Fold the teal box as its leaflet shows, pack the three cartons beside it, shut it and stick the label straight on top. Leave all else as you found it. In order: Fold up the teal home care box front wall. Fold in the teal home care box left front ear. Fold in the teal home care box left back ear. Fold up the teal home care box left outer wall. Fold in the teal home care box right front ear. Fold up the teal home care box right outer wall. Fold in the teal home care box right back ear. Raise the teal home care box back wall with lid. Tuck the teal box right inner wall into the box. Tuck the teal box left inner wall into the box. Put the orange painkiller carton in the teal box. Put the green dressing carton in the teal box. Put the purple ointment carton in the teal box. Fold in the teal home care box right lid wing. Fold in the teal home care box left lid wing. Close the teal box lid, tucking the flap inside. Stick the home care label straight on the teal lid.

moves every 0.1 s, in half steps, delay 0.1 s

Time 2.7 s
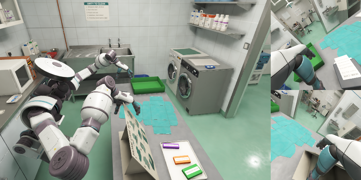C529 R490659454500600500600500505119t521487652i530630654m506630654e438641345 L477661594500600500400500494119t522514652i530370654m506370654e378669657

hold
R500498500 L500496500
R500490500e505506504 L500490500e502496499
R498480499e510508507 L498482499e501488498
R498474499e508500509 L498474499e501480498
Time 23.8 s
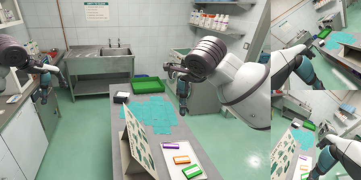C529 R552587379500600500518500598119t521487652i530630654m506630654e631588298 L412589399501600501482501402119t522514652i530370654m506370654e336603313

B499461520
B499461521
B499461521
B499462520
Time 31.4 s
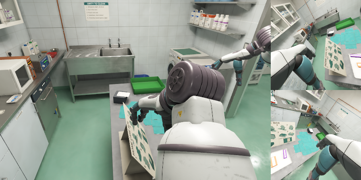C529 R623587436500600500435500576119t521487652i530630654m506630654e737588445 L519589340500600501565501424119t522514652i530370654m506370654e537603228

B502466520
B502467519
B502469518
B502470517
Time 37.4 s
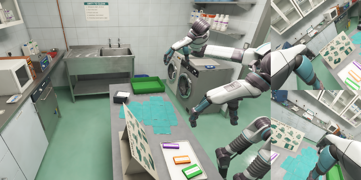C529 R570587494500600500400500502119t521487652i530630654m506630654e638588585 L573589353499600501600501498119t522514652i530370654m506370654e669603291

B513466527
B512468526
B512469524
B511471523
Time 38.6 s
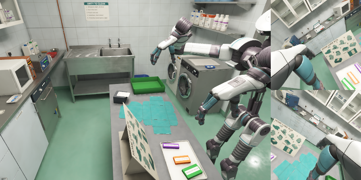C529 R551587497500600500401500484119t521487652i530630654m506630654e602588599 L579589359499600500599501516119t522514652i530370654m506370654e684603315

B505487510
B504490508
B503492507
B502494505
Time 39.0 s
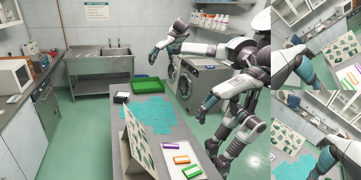C529 R547587497500600500402500481119t521487652i530630654m506630654e594588601 L580589360499600500598501519119t522514652i530370654m506370654e687603320

B502496503
hold
hold
hold
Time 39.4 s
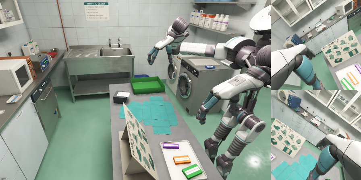C529 R546587497500600500402500480119t521487652i530630654m506630654e593588601 L580589360499600500598500520119t522514652i530370654m506370654e687603321

hold
hold
hold
E499500
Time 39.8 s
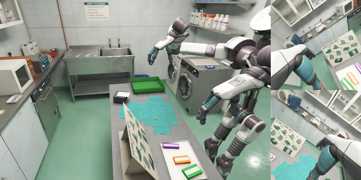C529 R547587497500600500402500480119t521487652i530630654m506630654e593588601 L580589360499600500598501520119t522514652i530370654m506370654e687603321

E488500
E468500
E452500
E453500
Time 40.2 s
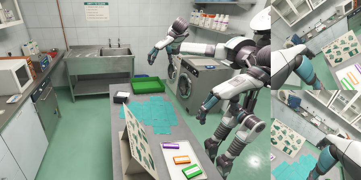C529 R547587497500600500402500480119t521487652i530630654m506630654e593588601 L580589360499600500598500520119t522514652i530370654m506370654e687603321

hold
hold
hold
hold
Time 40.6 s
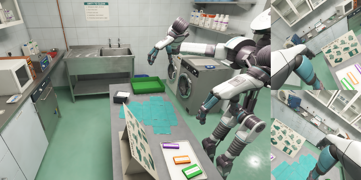C529 R547587497500600500402500480119t521487652i530630654m506630654e593588601 L580589360499600500598501520119t522514652i530370654m506370654e687603321

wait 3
B498500496
B491499484
B481498467
B471497451
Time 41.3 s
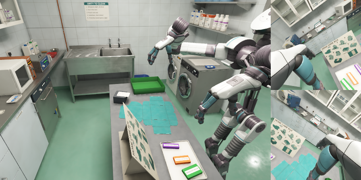C529 R547587500500600501402500482119t521487652i530630654m506630654e596588604 L578590362500600501598500518119t522514652i530370654m506370654e685603322

B465496441
B463496438
B466496441
B472497452
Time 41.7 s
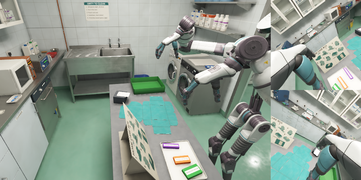C529 R570586536500600500400500501119t521487652i530630654m506630654e641588629 L574588395499600500600501499119t522514652i530370654m506370654e668602335

B482498468
B492499486
hold
hold
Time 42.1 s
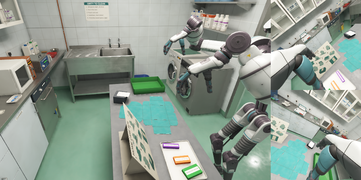C529 R581586549499600500400499509119t521486652i530630654m506630654e655588635 L573588408499600500600501491119t522514652i530370654m506370654e664603339

hold
hold
hold
hold
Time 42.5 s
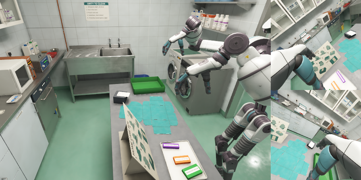C529 R579587548500600500400500509119t521486652i530630654m506630654e654588634 L572589407500600500600500491119t522514652i530370654m506370654e664603339

hold
hold
hold
E501500
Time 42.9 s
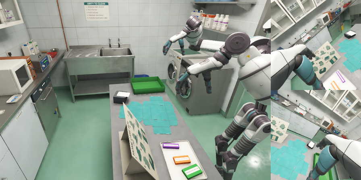C529 R580587548500600500400500509119t521486652i530630654m506630654e654588634 L572589407500600500600501491119t522514652i530370654m506370654e664603339

E514500
E534500
E550500
E546500
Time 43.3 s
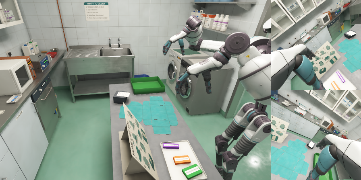C529 R580587548500600500400500509119t521486652i530630654m506630654e654588634 L572589407499600500600501491119t522514652i530370654m506370654e664603339

hold
hold
hold
hold
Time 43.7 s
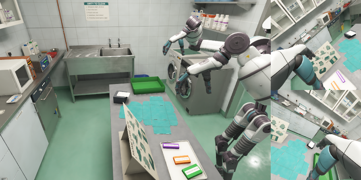C529 R580587548500600500400500509119t521486652i530630654m506630654e654588634 L572589407500600500600500491119t522514652i530370654m506370654e664603339

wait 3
Lm500501500
Li498500500m500518500
Li495500500m501557481
Li493500499m502567457
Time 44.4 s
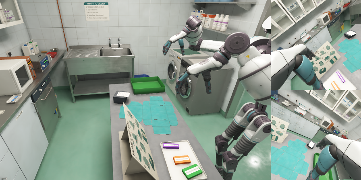C529 R580587548500600500400500509119t521486652i530630654m506630654e654588634 L572589407500600500600500491118t522514652i529370653m506380655e664603339

Li494500499m502553442
Lm502523456
Lm501507479
Lm500502494
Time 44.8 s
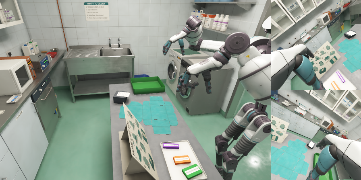C529 R580587548500600500400500509119t521486652i530630654m506630654e654588634 L572589407500600500600501491086t522514652i522371653m508444599e664603339

Lm500500498
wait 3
Ri499500500m500494500
Ri496500500m500465495
Ri494500499m501435470
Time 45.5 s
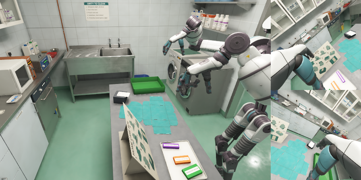C529 R580587548500600500400500509119t521486652i529630654m506627654e654588634 L572589407500600500600500491086t522514652i522371653m508445593e664603339

Ri493500499m502436449
Rm503461446
Rm502486466
hold
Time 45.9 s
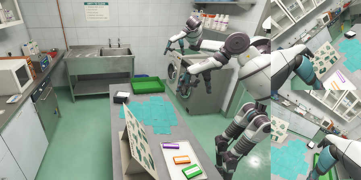C529 R580587548500600500400500509086t521486652i522629653m508556601e654588634 L572589407500600500600500491086t522514652i522371653m508445593e664603339

Rm500499496
hold
hold
hold
R488520498500480500500t500502501i500498501 L503512520502506500500t500497501i500503501
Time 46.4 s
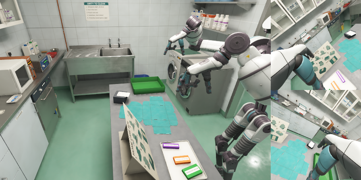C529 R580587548500600500400500509086t521486652i522630653m508555593e654588634 L572589407500600500600500491086t522514652i522371653m508445593e664603339

R475544494500456500500t500503501i500497501 L506526542502512502500t500498501i499505502
R465564493500438498500t500503501 L508542568502518502500t500496501
R458568492498426500500i500496501 L511548587505524503500t500496501i500505501
R458570492498420500500t500503501 L512558599507528503500t500495501i500504501
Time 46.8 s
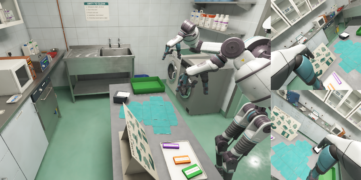C529 R573599546501600501406501466081t522489653i522626654m508555593e657597636 L574597421498600503598502478079t522510653i521376654m508445593e662608341

R460570492498420500500t500502500i500497501 L513560601507528503500t499494501i500506501m500500499
R458572488498420500500i500497501 L514560599507528503500t500499500i500501500m500501500
R458576488498422500500t500504501i500493501m500500499 L515562601508530501500t500497500i500504500
R458584490498426500500t500501500i500498500m500500499 L513564601508530501500t500497499m500500501
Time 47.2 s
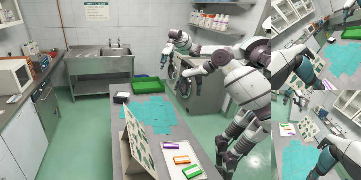C529 R564614544500600501442501419076t522492653i522621655m508555593e655607632 L577610443497600508590506457072t522506654i521380655m508446593e658618348

R456594490498428500500t500505500i500498499m500499500e463536451 L513564601507530503500t500495500i500504500
R458606488500436500500t500504500i500499500m500499500e462536447 L513564601507528503500i500503500
R460614490500446500500t500510502i500491502m500500497e464538445 L512566599508526503500t500495500i500503500
R466620491500462500500t499501500i499498500m500501500e475542451 L513574593507522503500i500503500
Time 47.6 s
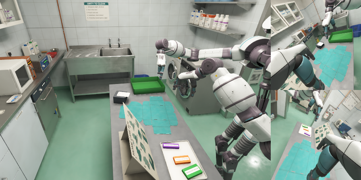C529 R555637542501600500486500401068t522498654i522617655m508554592e647616620 L580625466498599512579509439065t522500653i522385655m508446593e653630357

R471622492500476502500t499502499i499498499e486542462 L512582585507520503500t500495500i500504500
R477620493500488502500m500500502e496542470 L511590577504516501500t500496500
R481622495t500501499i500498499 L510598571504510499500t500495500i500504500
R483618494t500501500i500498500 L509602563502506502500i500506500
